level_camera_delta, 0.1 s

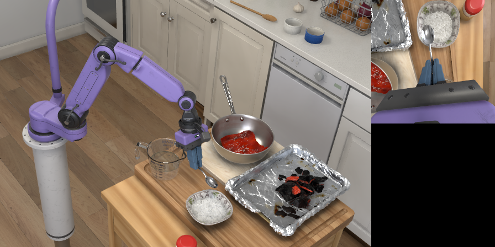R 96 1162 1238, 18 96 -21, -77 0 -64, 8. Camera 1324, 3 63 78, 100 -6 0

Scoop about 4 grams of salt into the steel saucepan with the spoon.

R496506485502501501492
